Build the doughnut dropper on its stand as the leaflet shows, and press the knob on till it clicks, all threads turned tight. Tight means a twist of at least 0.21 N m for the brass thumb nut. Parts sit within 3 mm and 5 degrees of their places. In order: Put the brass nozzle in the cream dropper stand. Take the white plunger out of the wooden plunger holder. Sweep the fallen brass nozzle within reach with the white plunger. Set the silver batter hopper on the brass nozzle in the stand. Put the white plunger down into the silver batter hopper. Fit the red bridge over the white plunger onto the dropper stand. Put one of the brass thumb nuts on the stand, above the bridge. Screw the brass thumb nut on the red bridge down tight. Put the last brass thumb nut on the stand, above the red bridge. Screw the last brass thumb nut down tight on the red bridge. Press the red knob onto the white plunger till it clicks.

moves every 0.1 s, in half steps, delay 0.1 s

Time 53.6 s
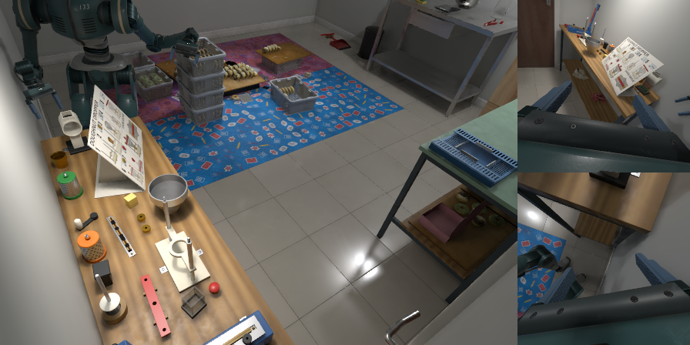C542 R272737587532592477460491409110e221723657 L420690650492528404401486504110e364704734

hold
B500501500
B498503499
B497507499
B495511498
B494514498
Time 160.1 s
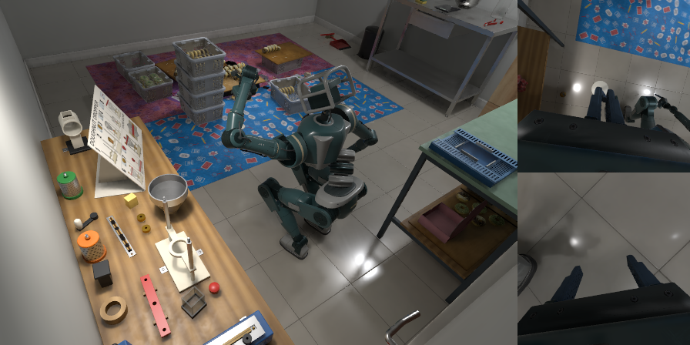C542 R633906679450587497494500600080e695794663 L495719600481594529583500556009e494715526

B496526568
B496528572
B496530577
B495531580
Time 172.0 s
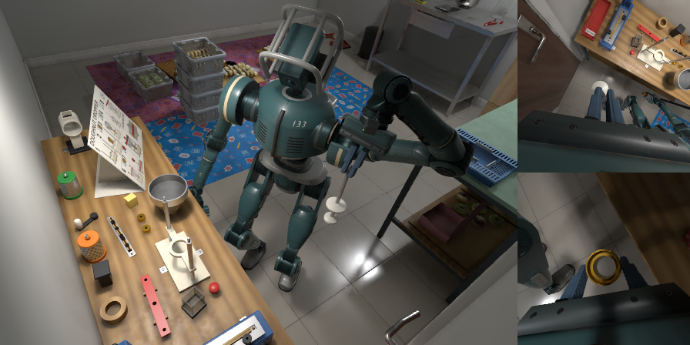C542 R457848506515587453405500469058e474731547 L566630395477594475426500567009e638626412

hold
hold
hold
B499501498
B495505489
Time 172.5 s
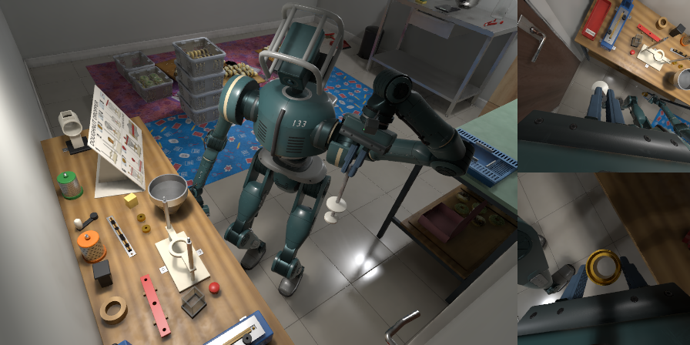C542 R457848506515587453405500469058e474731548 L566630395477594475426500567009e638626412

B489511475
L502498502 B483518460
B478524446
B474528436
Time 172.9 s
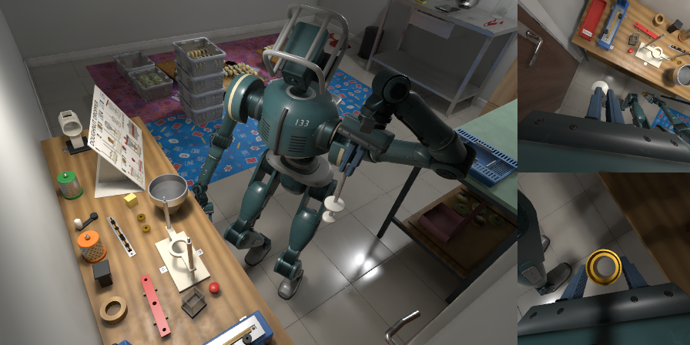C542 R464848515511587452403500477058e488731558 L563630396475594477432500573009e636626405

B472531429
B472532428
B472532429
B474529435
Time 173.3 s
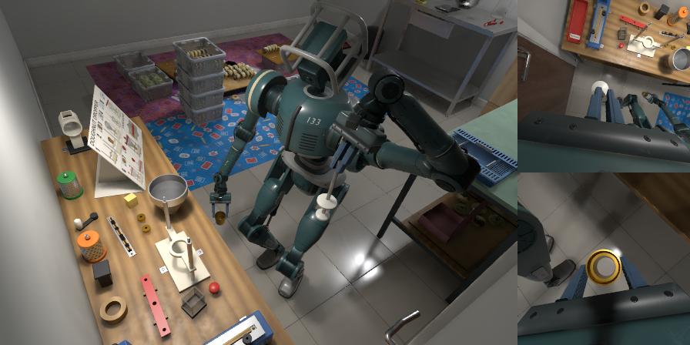C542 R486848536501587451400500498058e518731572 L558630398471594482448500585009e631626392

B478525444
B483518458
B489512471
B495505487
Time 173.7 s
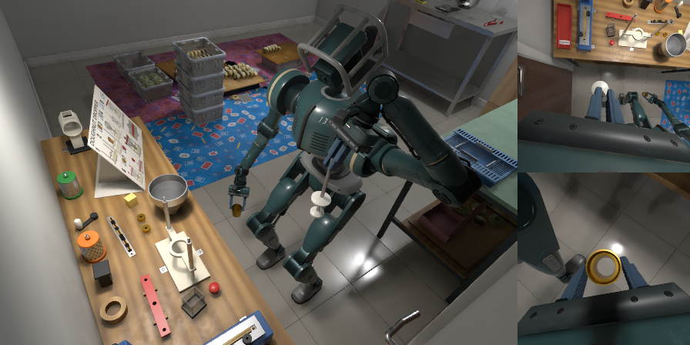C542 R504848547493587451401500513058e539731578 L555630400468594487462500592009e627626385

hold
hold
R500498502
hold
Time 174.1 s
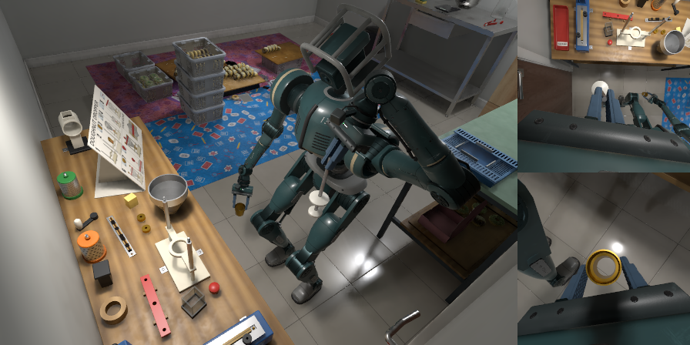C542 R505848548493587451401500514058e539731579 L554630401468594487463500593009e626626384

hold
hold
R495492487496500499500
R488486472491500496500
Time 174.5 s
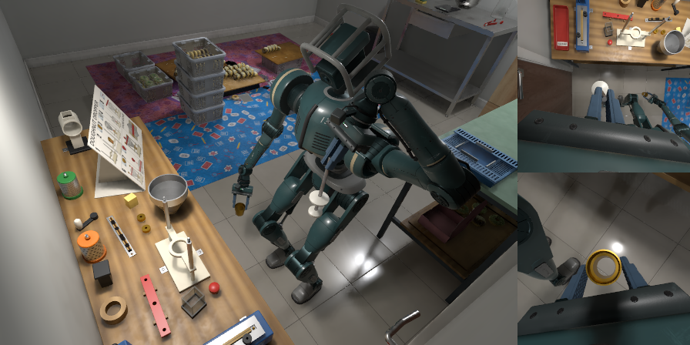C542 R505848547493586450401500514058e539731579 L554630401468594487463500593009e627626384

R480476449484498493500
R475466432480498490500
R471454416477496488500
R474446409475496485500
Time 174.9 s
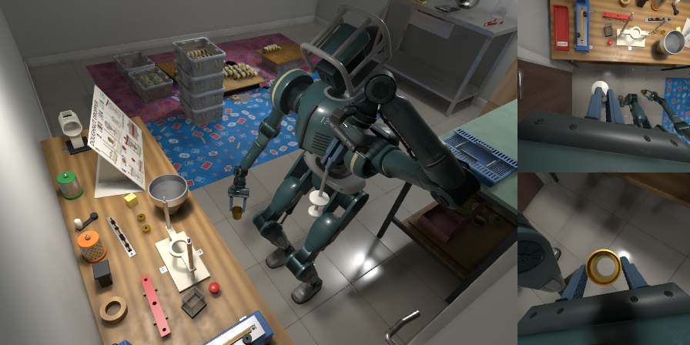C542 R500841534500579439401509512058e535731578 L554630401468594487463500593009e627626384

R478436407474494481500
R484432409475492478500
R489426412477488478500
R495422413479486478500
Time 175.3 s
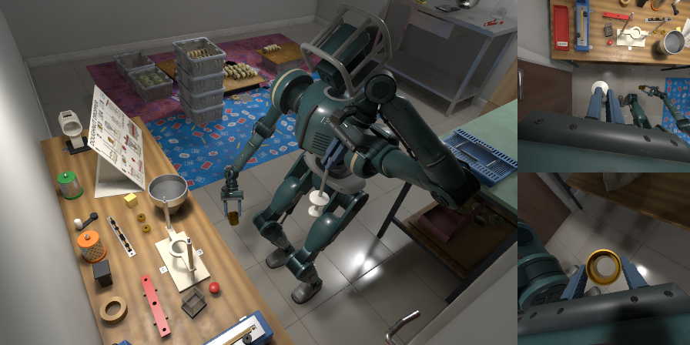C542 R497827514515566427403526503058e528730576 L554630401468594487463500593009e627626384

R503418420483486477500
R509414423485484474500
R515412430487480474500
R520410435491478475500
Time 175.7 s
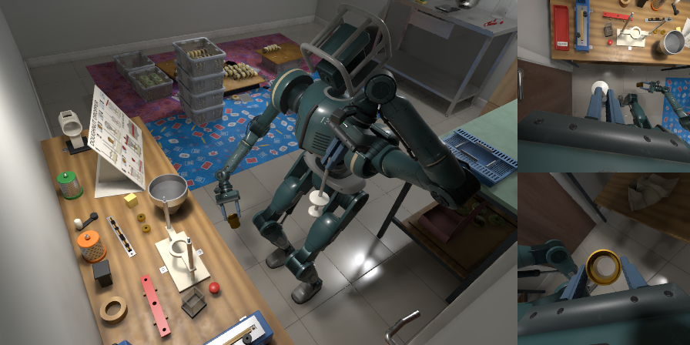C542 R498810498535554423410542488058e521728576 L554630401468594487463500593009e627626384

R529408439497478476500
R534408445502476477500
R539406450506476476500
R542408455510476480500e469488488
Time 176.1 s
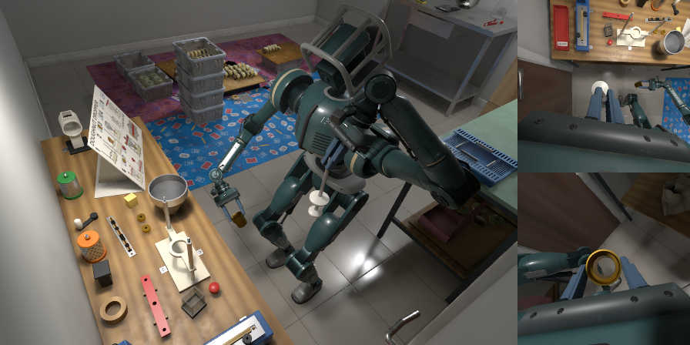C542 R504793487554547431420555475058e515726575 L554630401468594487463500593009e627626384

R547412458515474485500e468490482
R551414458520474488500
R555418457525478491500
R556422454529480494500
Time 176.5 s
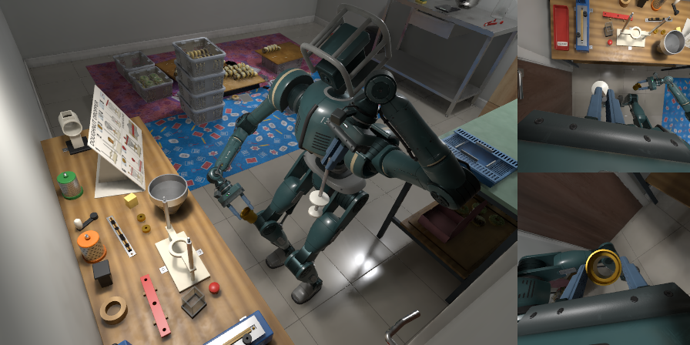C542 R516772477572550451433567470058e506723570 L554630401468594487463500593009e627626384

R554428455531484502500
R550434456532488508500
R545440459532492510500
R537444460533498514500
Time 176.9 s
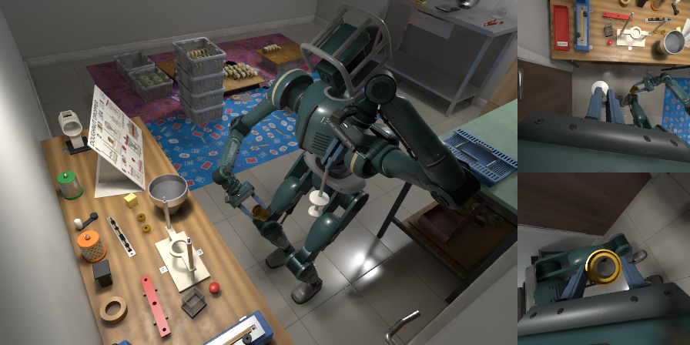C542 R527758468573563473432570480058e498720558 L554630401468594487463500593009e627626384

R528450466532502518500
R519454474529506521500
R510456480527510521500
R503458485525512524500
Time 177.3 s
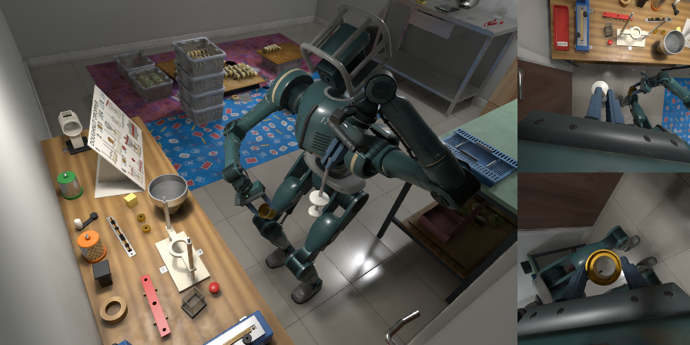C542 R532748462561578486421561497058e493717544 L554630401468594487463500593009e627626384

R496462489521516524500
R492462491517518527500
R488464492515520526500e490482461
R486464491513522526500
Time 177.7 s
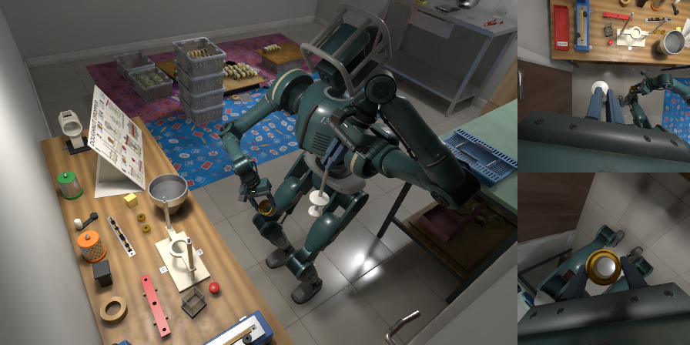C542 R530741460542590491411543515058e489712535 L554630401468594487463500593009e627626384

R485464487509524527500e486472460
R485462487507524527500e474454462
R483462487505526526500e473448465
R483464487503528526500e471440465
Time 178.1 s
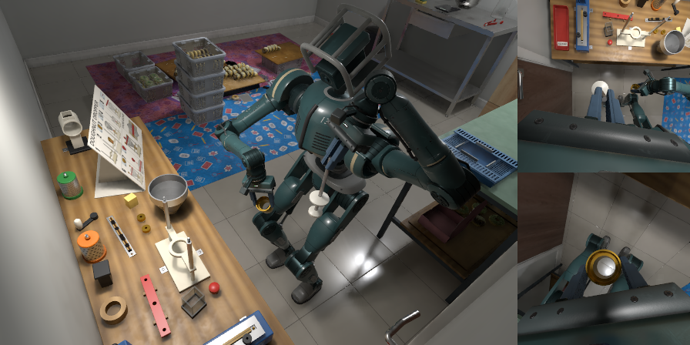C542 R527733457522597491409524534058e485704528 L554630401468594487463500593009e627626384

R485464487499528525500e471434467
R483462485497526525500e475436468
R483462485495526525500e481436467
R483462485492528524500e483426467
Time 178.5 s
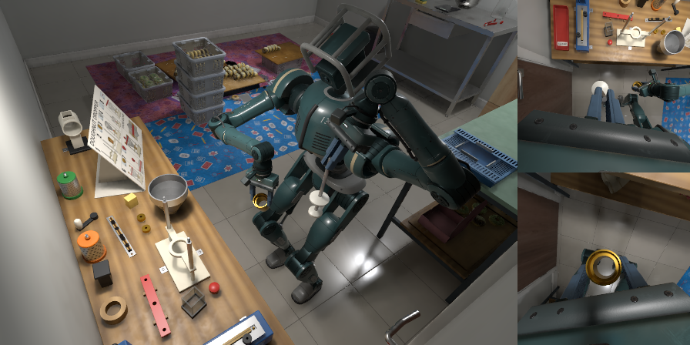C542 R523726454500599487414507551058e480690521 L554630401468594487463500593009e627626384

R485460485490528522500e488432470
R485460485488528523500e492434471
R485460487488528521500e497438472
R487460486486528521500e497434474
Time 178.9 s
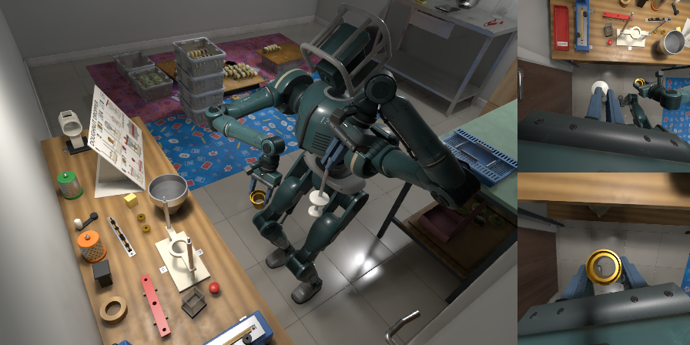C542 R520719451483597481425499566058e478679516 L554630401468594487463500593009e627626384

R487460486483526520500e501434475
R488462488483524518500e504436479
R490466490485520515500e505442483
R493472493486516513500e506450487
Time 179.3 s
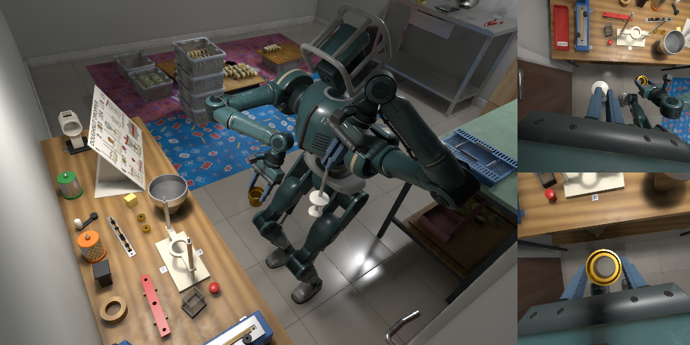C542 R517711449464590475440498580058e478663510 L554630401468594487463500593009e626626384

R495480495489510508500e506460491
R497488496493506505500e503470495
Re505482495
hold
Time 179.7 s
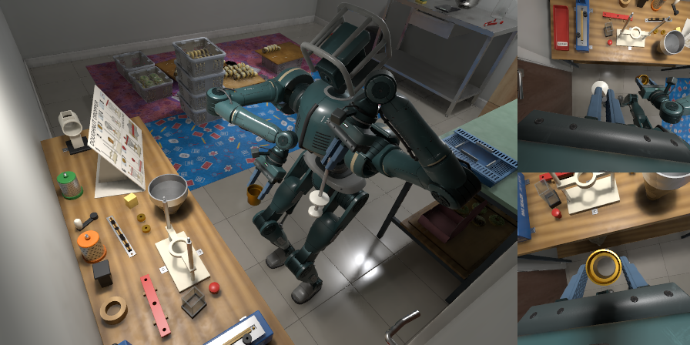C542 R516708448458586472444500583058e479657509 L554630401468594487463500593009e627626384

hold
R500496500
hold
hold
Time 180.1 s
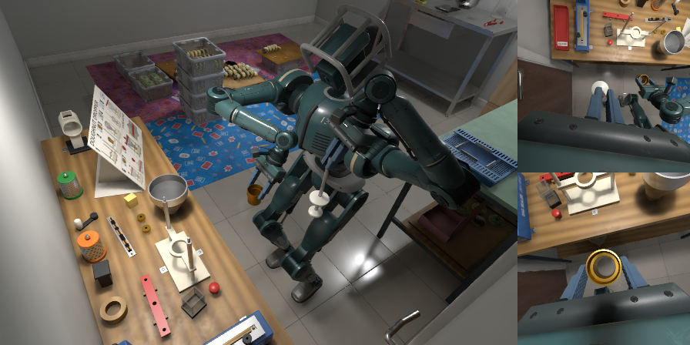C542 R516708448459587472444500583058e479656509 L554630401468594487463500593009e626626384

B504500500
B513500500
B527501500
B540502500
B551502500
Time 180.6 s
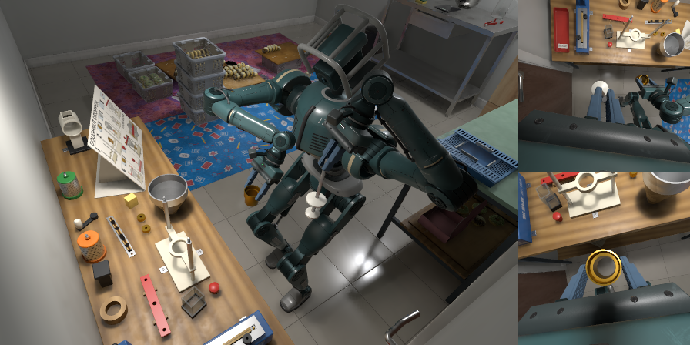C542 R510708444458586472444500583058e471656503 L549630397468594487463500593009e618626379

B559502500
B562502500
B562502500
B560502500
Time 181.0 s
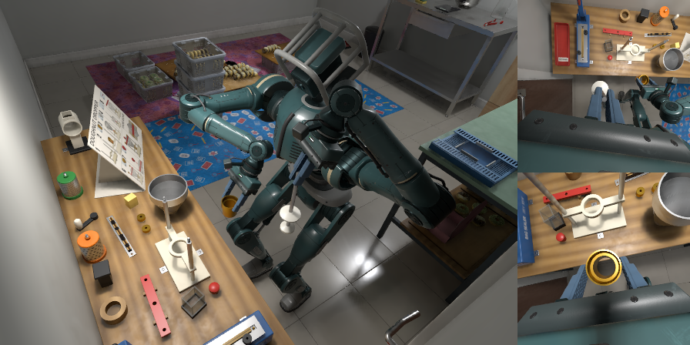C542 R490708429459587472444500583058e450656488 L528630382468594487463500593009e597626364

B552502500
B541502500
B528501500
B515501500
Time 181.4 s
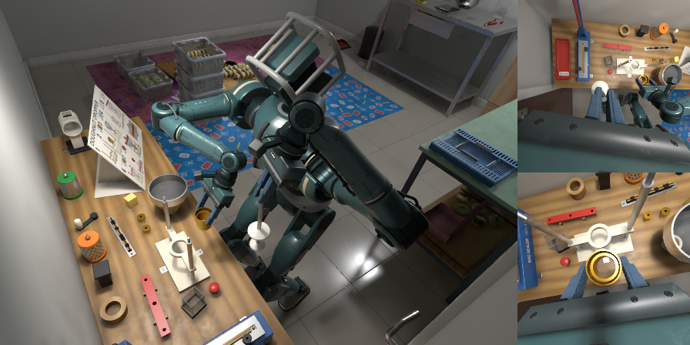C542 R473708416459587472444500583058e435656477 L511631369468594488463500593009e582626353

hold
hold
hold
hold
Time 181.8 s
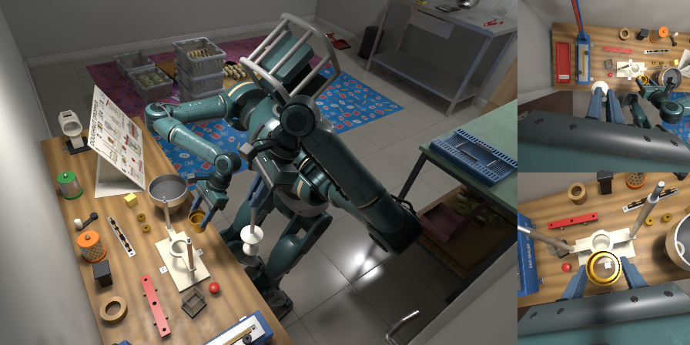C542 R472708415459587472444500583058e434656476 L510630368468594487463500593009e582626352

hold
hold
R498500498
R483506487
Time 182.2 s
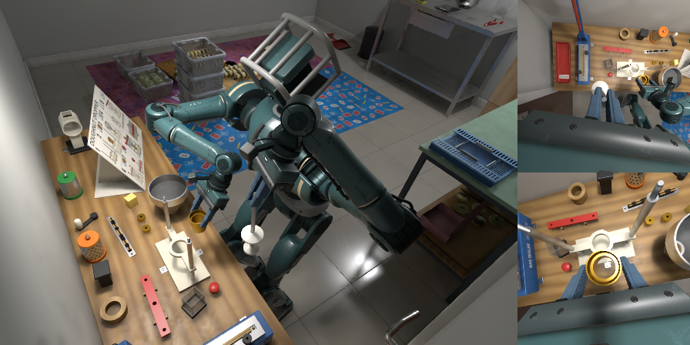C542 R471708415459587472444500583058e434656476 L509630368468594487463500593009e582626352

R464514474
R445522460
R438528451
R452528460
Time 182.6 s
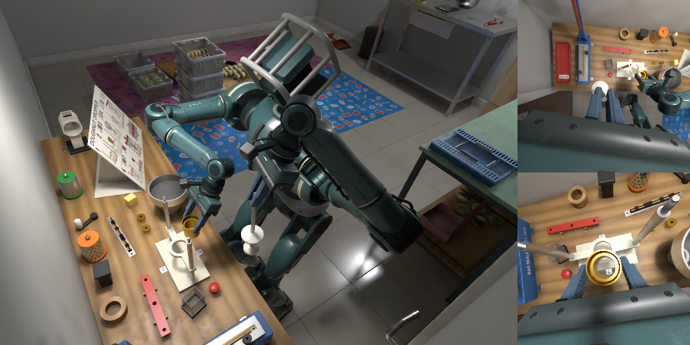C542 R463712408459587472444500583058e433659478 L509630368468594487463500593009e582626352

R471526477
R488514490
R495506497
hold
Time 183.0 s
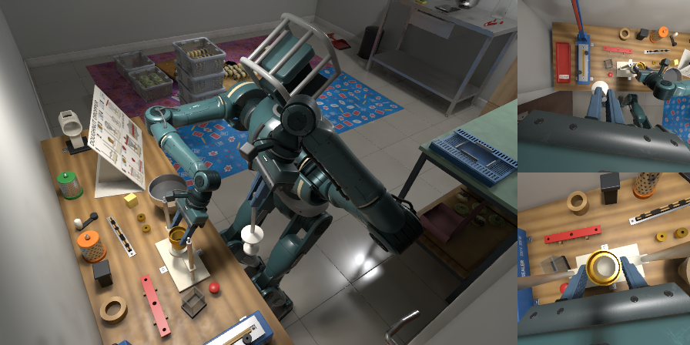C542 R457717404459587472444500583058e433661478 L509630368468594487463500593009e582626352

hold
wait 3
R502496502
hold
hold
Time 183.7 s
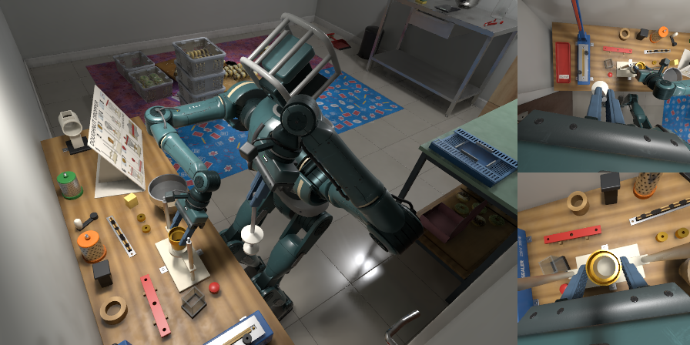C542 R457717404459587472444500583058e433661478 L509630368468594487463500593009e582626352

hold
R502500502
R502506502
R502510502
R502510502
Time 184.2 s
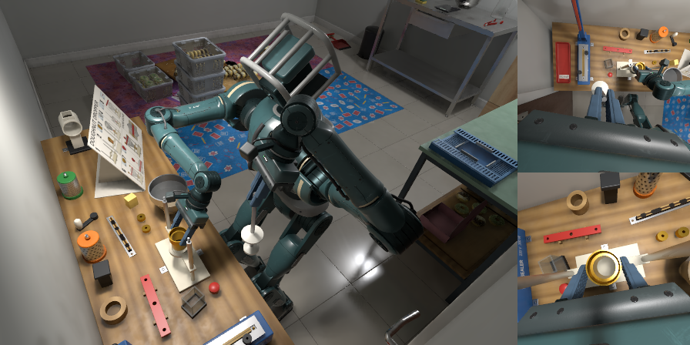C542 R457718404459587472444500583058e433662478 L509630368468594487463500593009e582626352

R502508500
R502508500
R500510500
R500510500
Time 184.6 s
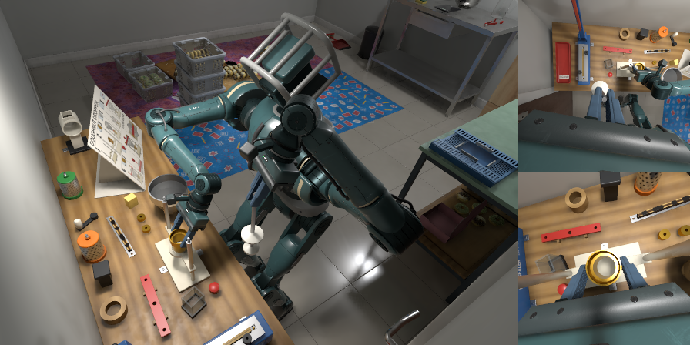C542 R457720404459587472444500583058e433663478 L509630368468594487463500593009e582626352

R500510502
R500510502
R500510502
R502510500
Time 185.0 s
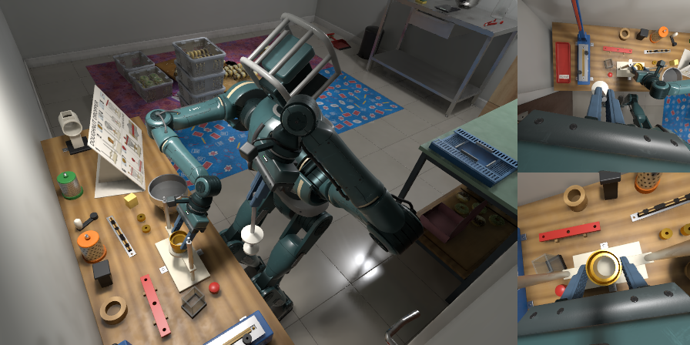C542 R457723404458586472444500583058e433665478 L509630368468594487463500593009e582626352

R502510500
R502510502
R500510502
R500510502
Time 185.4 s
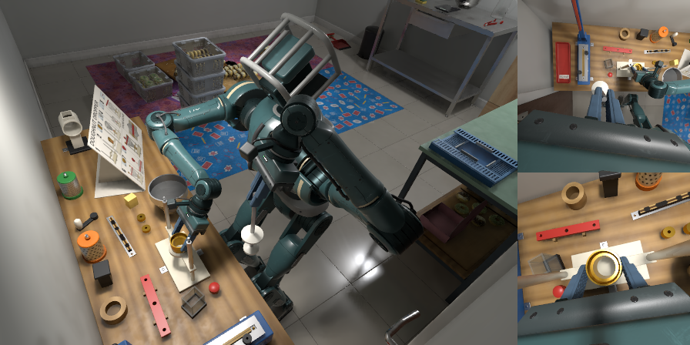C542 R457725404458586472444500583058e434666478 L509630368468594487463500593009e582626352

R500510502
R502510502
R502510502
R502510502
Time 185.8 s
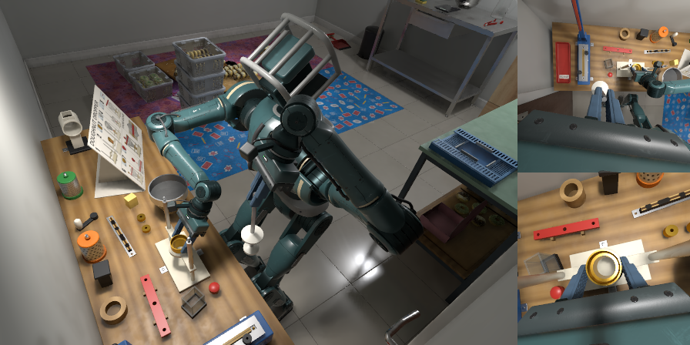C542 R457728404458586472444500583058e434668478 L509630368468594487463500593009e582626352

R502510502
R502512502
R502498502
hold
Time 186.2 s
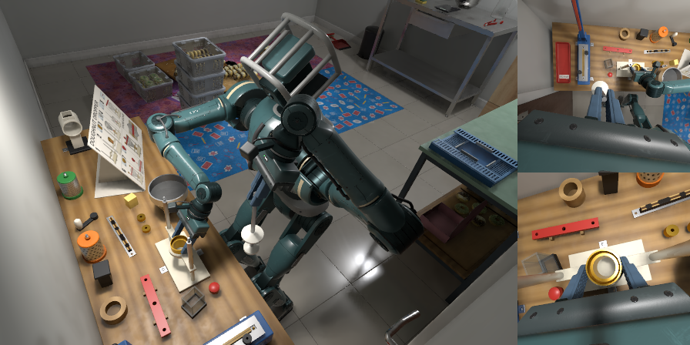C542 R457729404458586472444499583058e434668477 L509630368468594487463500593009e582626352

hold
hold
hold
hold
R502500502500500500518
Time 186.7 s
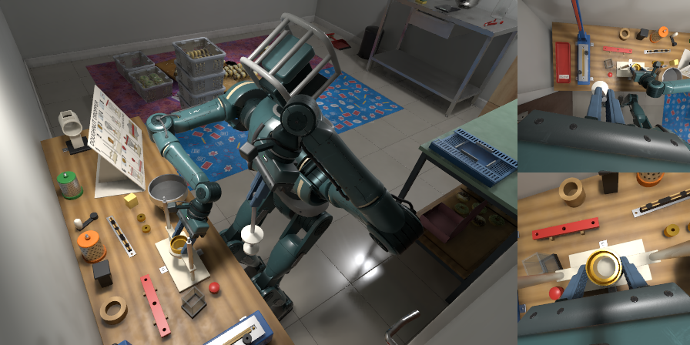C542 R457728404458586472444500583058e434668478 L509630368468594487463500593009e582626352

hold
hold
hold
hold
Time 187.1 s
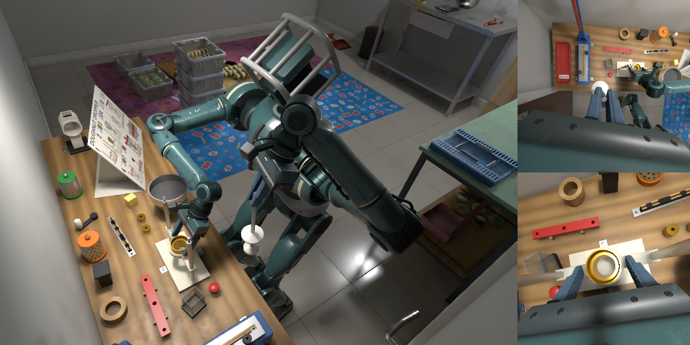C542 R458728404458586472444500583076e434668478 L509630368468594487463500593009e582626352

hold
hold
hold
R498500500
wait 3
R509480506
R520460517500500500460
R527442535500498500460
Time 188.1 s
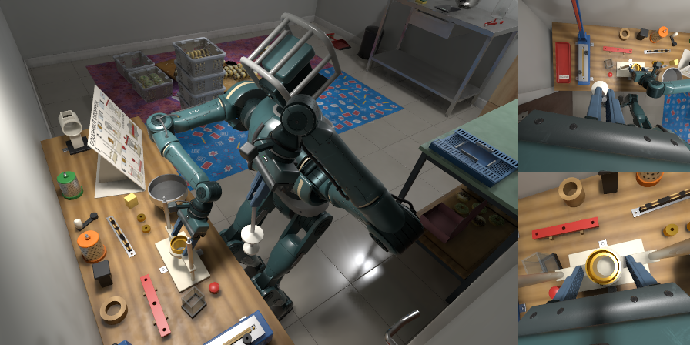C542 R459726405458586472444500583076e433666478 L509630368468594487463500593009e582626352

R527438554502496500460
R506446572500488500468
R478460584500478500500
R452476587500470500500
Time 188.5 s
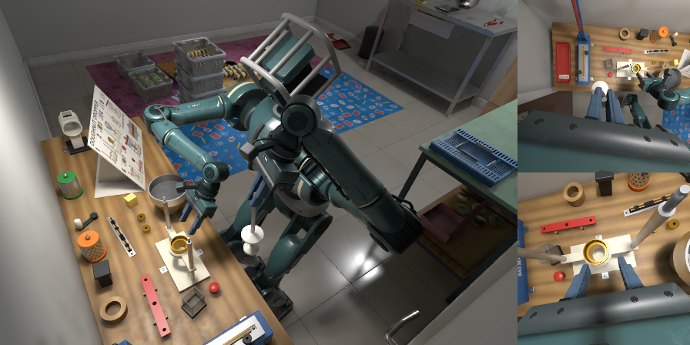C542 R462714417460586469439500579041e428660490 L510630368468594487463500593009e582626352

R437486586502464500500e469484657
R430492583502464500500e487486665
R429492583500464500500
R431494585500462500500
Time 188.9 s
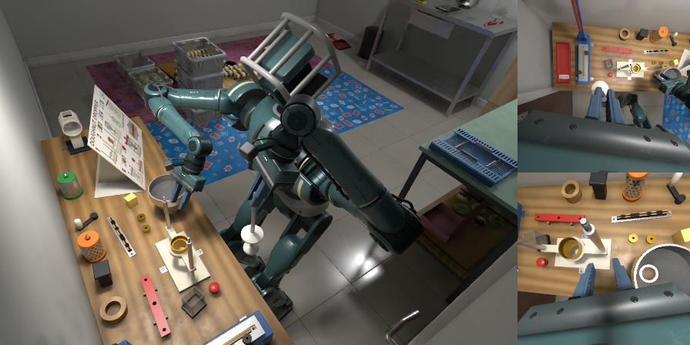C542 R448711435470587460421500561032e425658525 L509630368468594487463500593009e582626352

R431492585502462502500
R429492585502462502500
R430492583500464500500
R432492582500464500500
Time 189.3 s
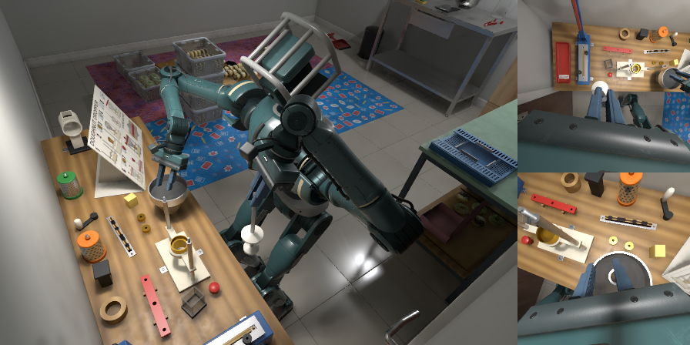C542 R434709453482587454407500537032e436659556 L509630368468594487463500593009e582626352

R439494575500466502500
R454496558502474502500
R469496541502482502500
R483498520500490500500
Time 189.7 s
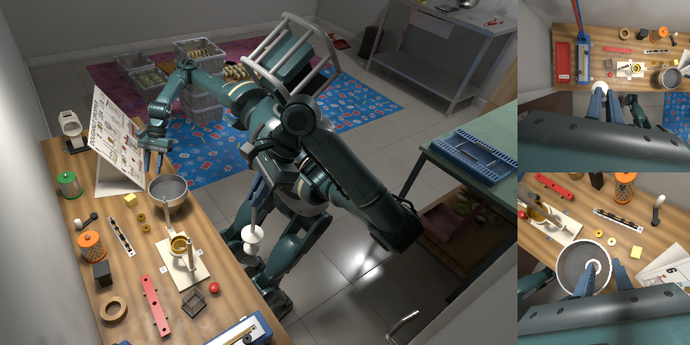C542 R423708467492587451401500517032e445660568 L509630368468594487463500593009e582626352

R493500507500496500500
hold
hold
R500500500
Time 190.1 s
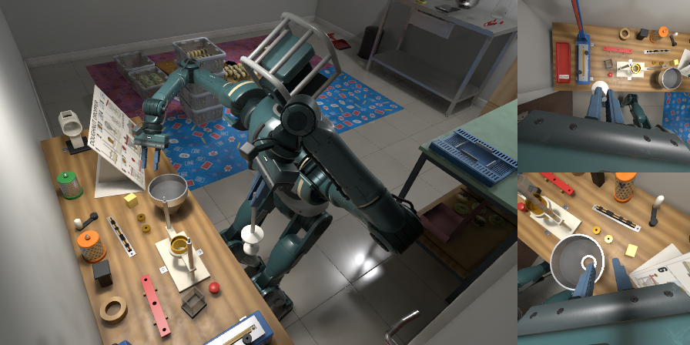C542 R421708469493587451401500514032e446660568 L509630368468594487463500593009e582626352

hold
R500502498
R500514490
R500530478
R498546470
R498554468
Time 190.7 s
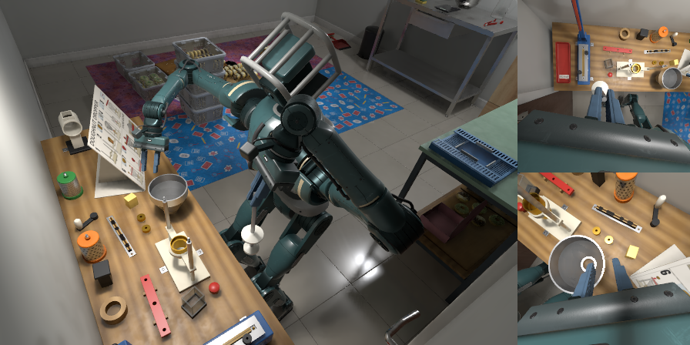C542 R421712466493587451401500514032e442661565 L509630368468594487463500593009e582626352

R500554478
R500546488e487504486
R501538496
R500530500500500502500
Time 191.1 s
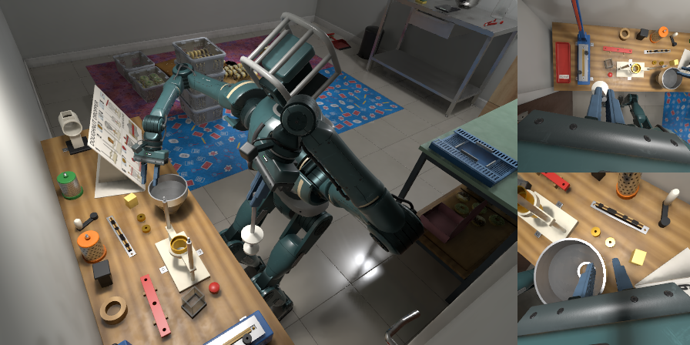C542 R421723461493587451401500514032e439662561 L509630368468594487463500593009e582626352

R500520500
R500508500
hold
hold
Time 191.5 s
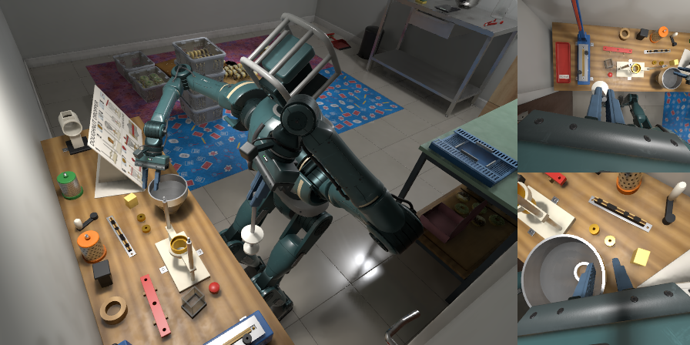C542 R421726461493587451401500514032e439663561 L509630368468594487463500593009e582626352

R500498500500500500468
hold
R500500500
hold
hold
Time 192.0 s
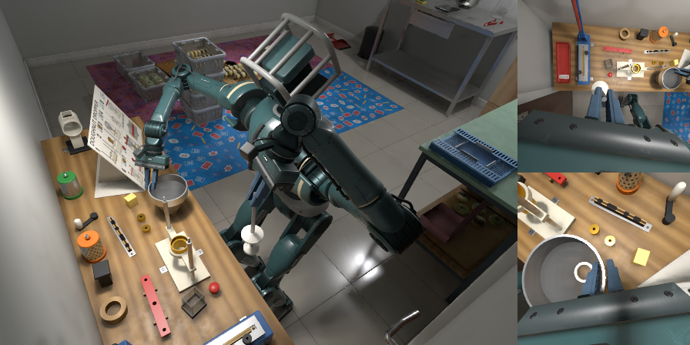C542 R421726461493587451401500514006e439663561 L509630368468594487463500593009e582626352

hold
hold
hold
R500480500
R504458499
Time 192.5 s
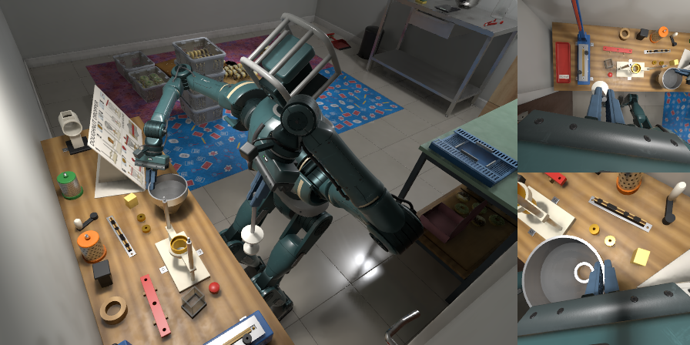C542 R421726462493587451401500514005e439663561 L509630368468594487463500593009e582626352

R514436489498502500500
R527426481498504498500
R541422470500506498500
R552422463500506498500
